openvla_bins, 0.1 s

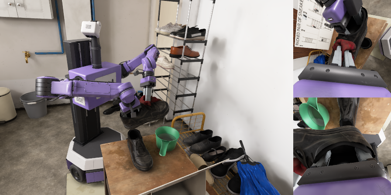R -75 98 983, 10 61 79, -87 43 -23, 77. L 2 10 987, -6 99 -14, -52 9 85, 11. Base. Camera 1277, 6 -90 -43

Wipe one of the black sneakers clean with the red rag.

129 128 128 126 129 124 255 146 125 132 128 128 128 17 128 128 128
